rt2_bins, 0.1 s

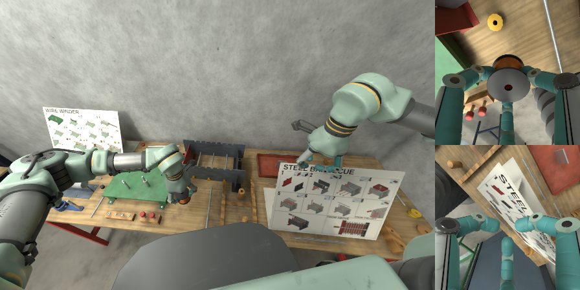R 342 -355 1128, 1 0 -100, 15 -99 0, 24, tips 0 -20 132, 17 10 133, -17 10 132. L 415 83 928, 0 0 -100, -20 -98 0, 41, tips 0 29 146, 24 -14 146, -24 -14 146. Base. Camera 106 -15 1522, 68 -11 -72, -16 -99 0

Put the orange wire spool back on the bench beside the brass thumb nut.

0 128 128 128 128 128 128 212 128 128 128 128 128 128 128 128 128 128 122 122 128 128 122 208 128 128 128 128 128 128 127 129 129 128 128 128
